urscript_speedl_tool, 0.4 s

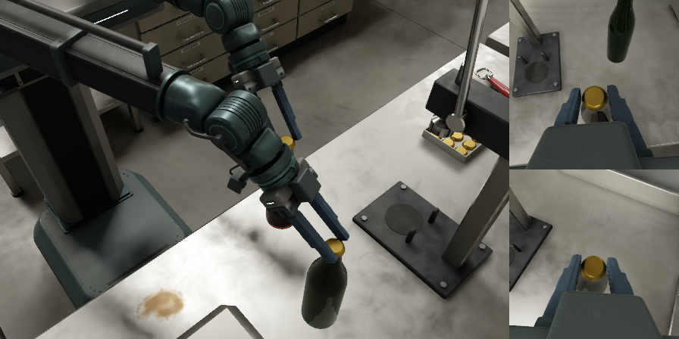R 114 612 370, 59 73 -34, -50 0 -86, 32. L 51 612 586, 41 73 -55, -81 1 -59, 33. Camera 857, -1 76 64, 100 1 0

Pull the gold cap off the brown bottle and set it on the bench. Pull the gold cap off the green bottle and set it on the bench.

speedl(in_tool([0.003, 0.000, -0.003, 0.00, 0.04, 0.00]), a=5) # right
rq_move(255) # right
speedl(in_tool([0.003, -0.001, -0.005, 0.00, 0.04, 0.00]), a=5) # left
rq_move(180) # left
